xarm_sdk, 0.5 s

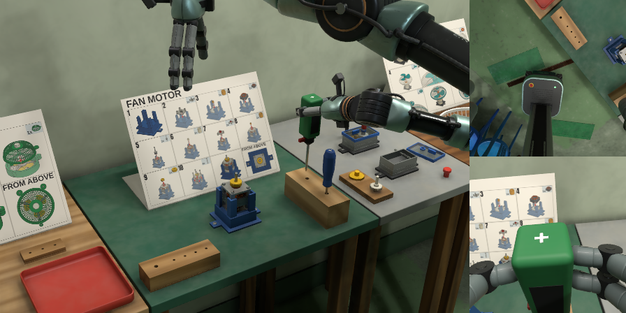R 462 -471 280, 66 -66 -37, -71 -70 -2, 36, tips 0 -29 130, 12 24 130, -12 25 130. L 624 -10 548, -2 0 -100, 5 -100 -1, 126, tips 0 75 145, 12 -74 147, -12 -74 147. Base. Camera 287 998 964, 22 -84 -49, -97 -25 1
right.set_servo_cartesian([462.3, -471.2, 279.8, -176.1, -68.5, -49.0])
right.set_gripper_position(243)
right.move_thumb(0.0, -28.9, 130.1)
right.move_index(11.5, 23.9, 129.8)
right.move_middle(-11.5, 24.7, 130.5)
left.set_servo_cartesian([623.7, -9.6, 548.1, -179.7, 1.4, 2.7])
left.set_gripper_position(850)
left.move_thumb(0.0, 75.1, 145.5)
left.move_index(11.5, -74.0, 146.6)
left.move_middle(-11.5, -74.0, 146.6)
base.move(0.0, 0.0, 0.0)

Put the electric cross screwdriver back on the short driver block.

right.set_servo_cartesian([460.2, -472.2, 267.7, -176.3, -68.6, -49.5])
right.set_gripper_position(143)
right.move_thumb(0.0, -14.7, 124.1)
right.move_index(11.5, 11.9, 124.4)
right.move_middle(-11.5, 12.6, 126.4)
left.set_servo_cartesian([624.2, -9.2, 547.7, -179.6, 1.4, 2.7])
left.move_thumb(0.0, 75.1, 145.4)
left.move_index(11.5, -74.1, 146.5)
left.move_middle(-11.5, -74.1, 146.5)
base.move(-0.1, 0.1, 0.0)
